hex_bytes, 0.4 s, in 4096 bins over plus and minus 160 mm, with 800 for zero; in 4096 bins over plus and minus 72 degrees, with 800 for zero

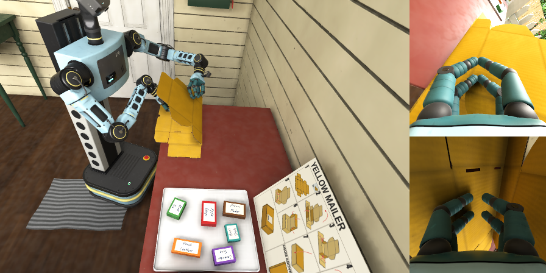R -95 788 1040, 76 66 1, 66 -76 0, 14, tips 19 -15 131, 19 15 131, -19 15 131, -19 -15 131. L 2 723 1062, -10 50 -86, -70 -65 -29, 0, tips 19 7 130, 19 -6 130, -19 -7 130, -19 6 130. Base. Camera 1594, 5 69 72, 100 -8 0

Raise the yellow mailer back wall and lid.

800800800800800800AA08008008008008008008008008008008008007AF80283E83C7AE889FFF800800800800800800800800800800800800800800800
